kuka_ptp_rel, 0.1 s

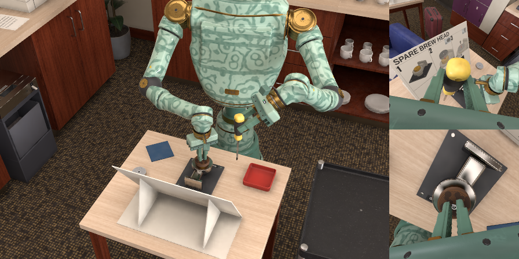R joints 47 18 -66 92 88 -120 -113, 415 -69 94, -1 -1 -100, 58 -81 0, 10. L joints 55 28 -29 99 104 -92 8, 543 85 399, 34 -75 -56, -91 -42 2, 32. Torso joints 457. Base. Camera 1627 203 1342, -73 -18 -66, -22 97 -2

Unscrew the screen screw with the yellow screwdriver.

R: PTP_REL {A1 0.17, A2 0.08, A3 -0.23, A4 -0.01, A5 0.07, A6 0.26, A7 -12.05}
R: GRIP(7.0)
L: GRIP(0.4)
